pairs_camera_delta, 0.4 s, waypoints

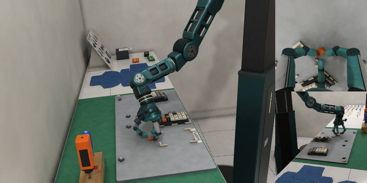R 57 191 1156, 9 91 40, -48 -31 82, 26, tips 0 -21 137, 18 11 136, -18 11 137. Base. Camera 663, -9 -91 -39

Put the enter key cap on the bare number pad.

position x=+1 y=+15 z=+6 rotation rx=+0.0 ry=+0.0 rz=+0.1 thumb thumb_x=+0 thumb_y=+0 thumb_z=+0 index index_x=+0 index_y=+1 index_z=+1 middle middle_x=+0 middle_y=+0 middle_z=+0 | base forward=+0 left=+0 turn_left=+0.0
